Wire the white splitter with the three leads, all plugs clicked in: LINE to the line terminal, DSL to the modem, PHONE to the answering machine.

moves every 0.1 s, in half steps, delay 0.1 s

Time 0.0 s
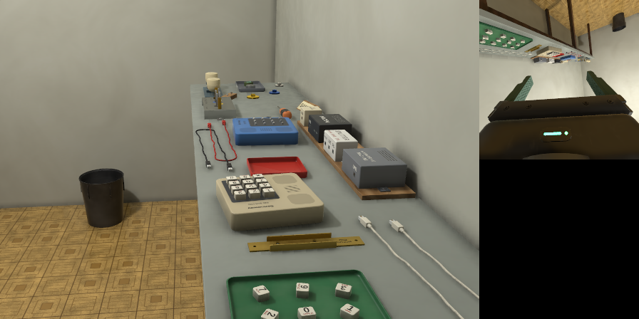C519 R422548349537542583410495543110e439456255

hold
B500500496
R502500499 B500500484
B500500469
B500500454
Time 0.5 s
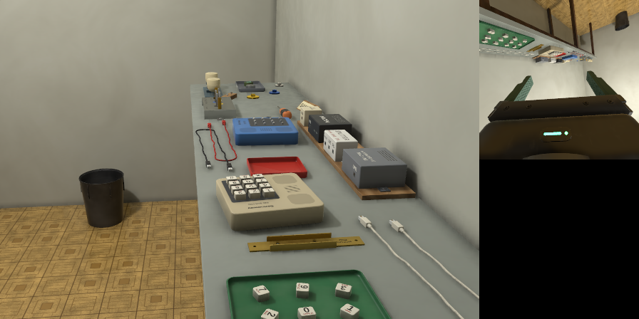C519 R427548350541542581412495547110e440456256

B500500443
B500500434
B500500429
B500500428
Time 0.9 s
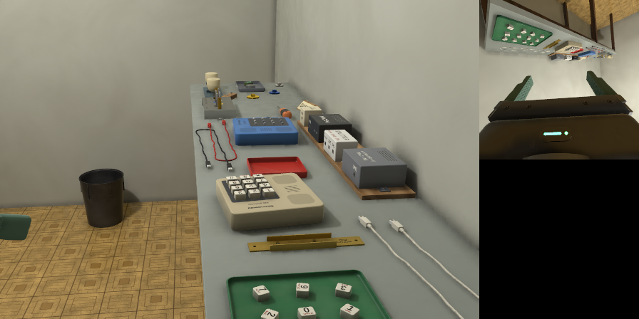C519 R450548351555542572422495563110e445456256

B500500431
B500500436
B500500445
B500500458
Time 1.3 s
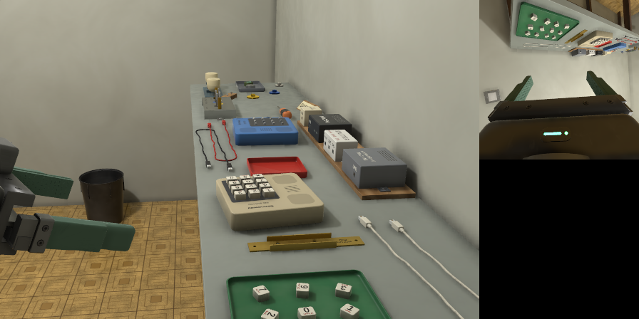C519 R474548349568542560436495576110e451456256

B500500473
B500500488
hold
hold
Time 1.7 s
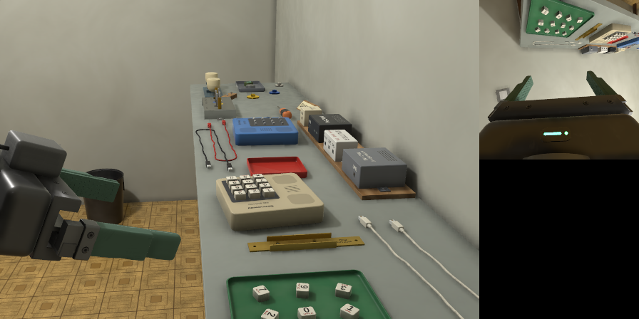C519 R480548347571542557440495580110e452456256

B500501499
B502504498
B504508496
B507513495
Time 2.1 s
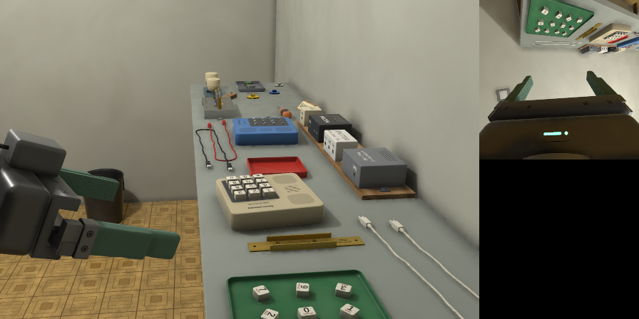C519 R480548348571542556440495580110e451456257

B509517493
B511522491
B513526489
B515531487
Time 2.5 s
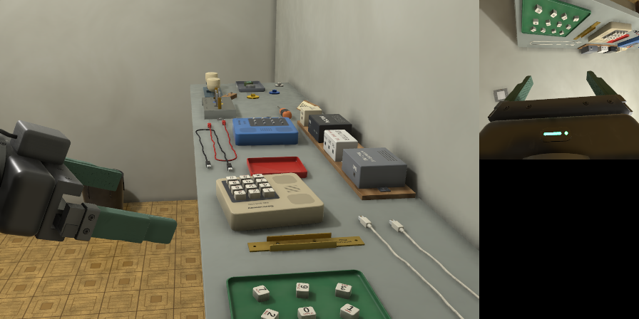C519 R478548356573542554442495581110e447456266

B517535485
B519538484
B521542482
B523545481
